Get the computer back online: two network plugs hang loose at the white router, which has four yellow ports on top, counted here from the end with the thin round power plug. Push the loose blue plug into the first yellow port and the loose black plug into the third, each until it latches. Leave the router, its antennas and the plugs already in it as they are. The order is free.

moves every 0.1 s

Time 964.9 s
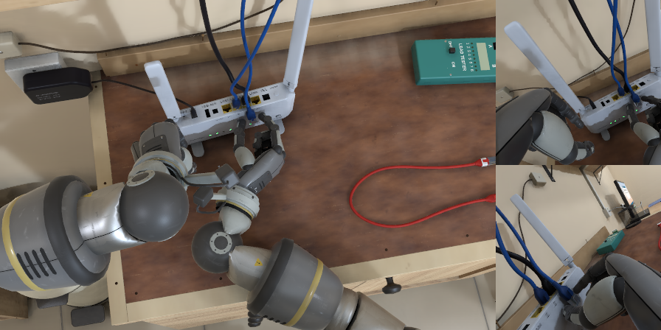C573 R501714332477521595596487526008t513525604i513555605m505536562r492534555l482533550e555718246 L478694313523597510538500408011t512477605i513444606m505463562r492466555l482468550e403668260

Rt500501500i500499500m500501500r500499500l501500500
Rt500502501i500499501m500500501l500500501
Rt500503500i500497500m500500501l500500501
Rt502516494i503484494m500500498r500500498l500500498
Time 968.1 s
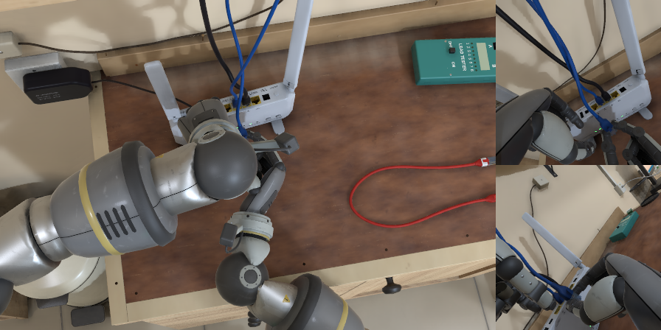C573 R497707323452505588588500548000t513532603i514550604m506538553r492536547l482535543e560724231 L490697321510599501540497408011t512477605i513444606m505463562r492466555l482468550e423665266

R500500500 L502504502496498497500
L505508504492495493500
L507509504491494492500
L506508504492495493500
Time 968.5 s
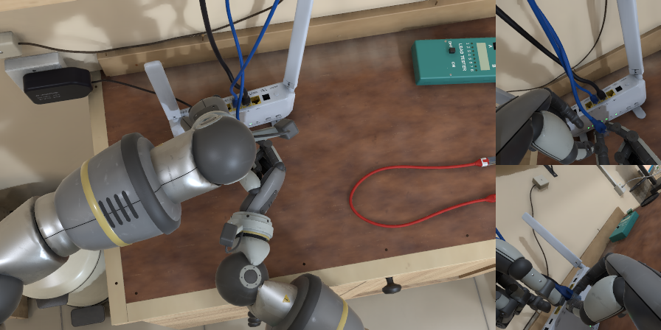C573 R497707323452505588588500548000t513532603i514550604m506538553r492536547l482535543e560724231 L492700322518598493544486411011t512477605i513444606m505463562r492466555l482468550e425667266

L506505504495497496500
L506504504
L507503503e506495501
L506503503e505493501
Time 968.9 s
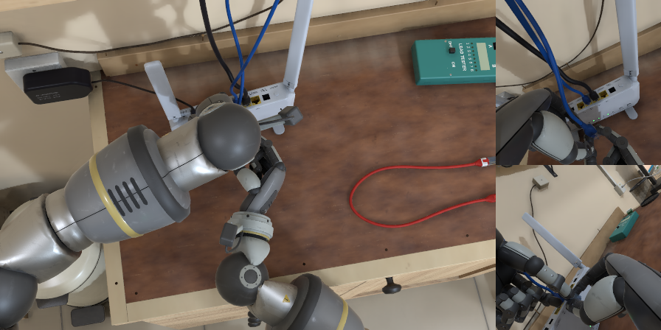C573 R497706323452505588588500548000t513532603i514550604m506538553r492536547l482535543e560724231 L495702323522597489546480413011t512477605i513444606m505463562r492466555l482468550e429667266

Le502495501
hold
hold
L500500500
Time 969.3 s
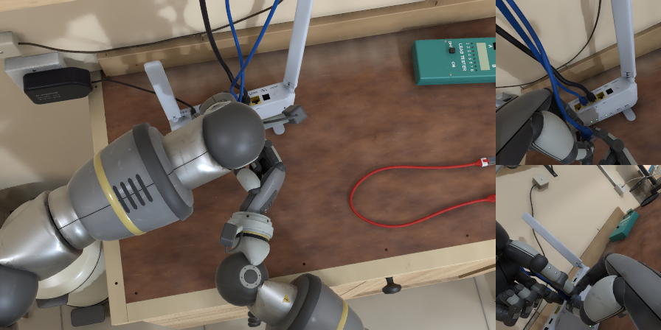C573 R497706323452505588588500548000t513532603i514550604m506538553r492536547l482535543e560724231 L496702324522597489546480413011t512477605i513444606m505463562r492466555l482468550e429666266

R500500500
hold
hold
Rt505524489 L500500500
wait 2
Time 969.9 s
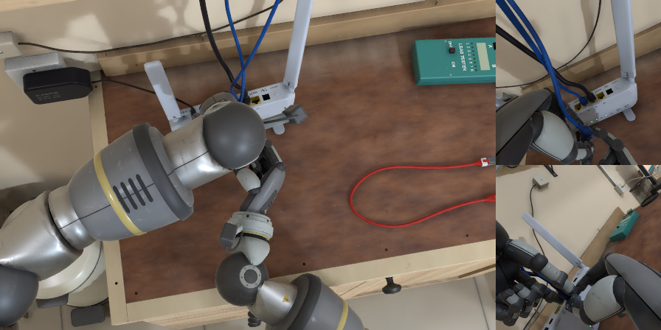C573 R497707323452505588588500548000t514532603i514550604m506538553r492536547l482535543e560724231 L496702324522597489546480413011t512477605i513444606m505463562r492466555l482468550e429665266

hold
hold
hold
hold
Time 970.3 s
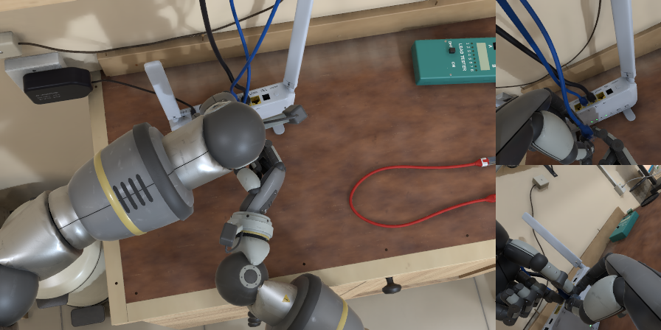C573 R497707323452505588588500548000t515532604i514549604m506538553r492536547l482535543e560724231 L496702324522597489546480413011t512477605i513444606m505463562r492466555l482468550e429665266

hold
hold
hold
hold
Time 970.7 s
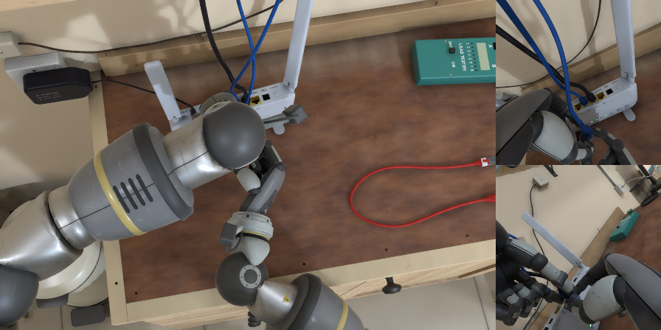C573 R497707323452505588588500548000t515532604i513549604m506538553r492536547l482535543e560724231 L496702324522597489546480413011t512477605i513444606m505463562r492466555l482468550e429665266

Rt501524488i505476488
hold
hold
hold
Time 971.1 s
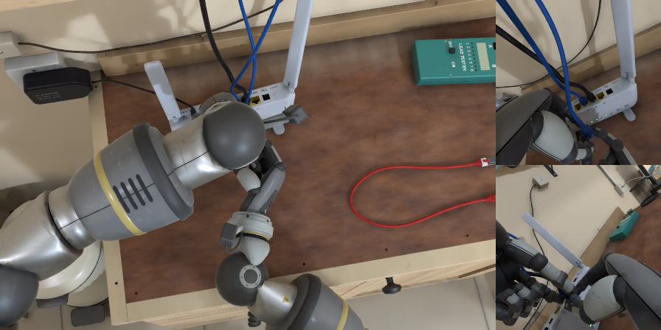C573 R497707323452505588588500548000t515532604i513550604m506538553r492536547l482535543e560724231 L496702324522597489546480413011t512477605i513444606m505463562r492466555l482468550e429665266

hold
hold
L502500501498502502500
L503499502496504505500e511488501
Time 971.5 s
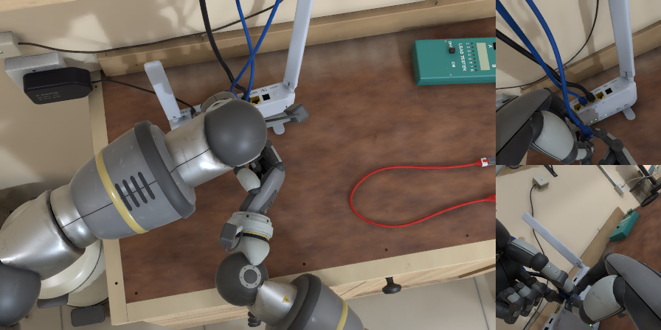C573 R497707323452505588588500548000t514532604i513550604m506538553r492536547l482535543e560724231 L496702324519597487545479413011t512477605i513444606m505463562r492466555l482468550e430665266

L503498502496504507500
L502497502496504507500e513485501
hold
hold
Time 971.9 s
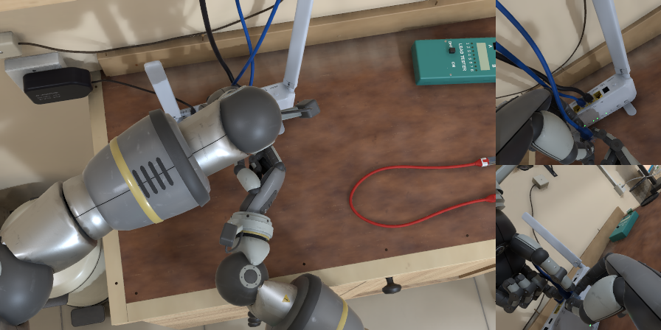C573 R497707323452505588588500548000t514532604i513550604m506538553r492536547l482535543e560724231 L497701324511598482542478412011t512477605i513444606m505463562r492466555l482468550e435660267

hold
Lt500498500i500502500
hold
Lt500496500i500504500
Lt500494500i500507500
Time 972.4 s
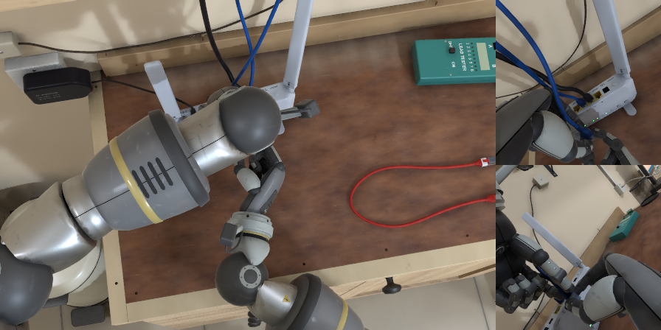C573 R497707323452505588588500548000t514532604i513550604m506538553r492536547l482535543e560724231 L497701324511598482542479412007t512475605i513447606m505463562r492466555l482468550e435660267

Rt500524488i505475487 Lt500494500
Lt500498500i501507500
Lt501493498i501508498l500500499
Lt502486495i503515494m500500498r500500498l500500498
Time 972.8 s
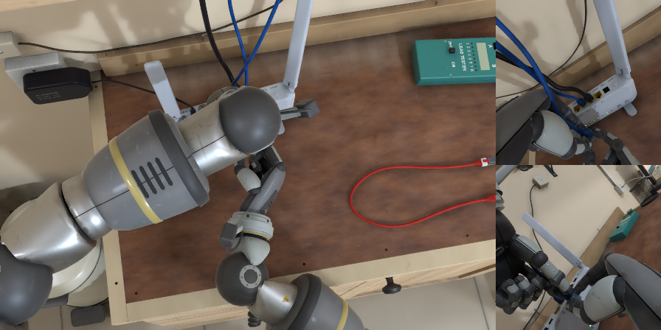C573 R497707323453505588588500548000t513532603i513550604m506538553r492536547l482535543e560724231 L496701324511598482542479412001t512471605i513452606m505463562r492466555l482468550e435660267

Lt502479492i504520491m500500497
Li503520491r500500497l501500498
L501500500t503481493m500500497l501500498
Lr500500498
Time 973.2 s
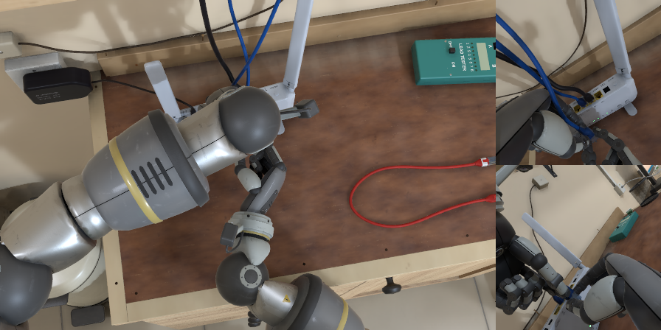C573 R498707323453505588588500547000t513532603i513550604m506538553r492536547l482535543e560724231 L496701324511598482542479412000t511468604i516453606m505463558r492466552l483468547e435660267

Lm500500497r500500498l500500498
Li501519491r500500498l500500498
hold
Lm500500498r499500498l500499498
